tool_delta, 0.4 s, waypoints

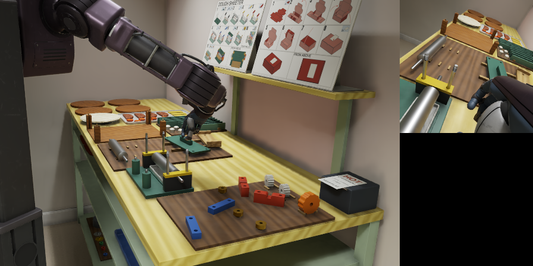R -42 353 1219, -30 95 -14, -27 6 96, 21, tips 14 16 91, 14 63 93, 5 36 63, -8 33 56, -18 33 50. Base. Camera 486, 1 26 97, 100 -3 0

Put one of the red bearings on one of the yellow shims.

R500500500500500500560t501474512i506524512m500551543r500500500l500500500 B500500500
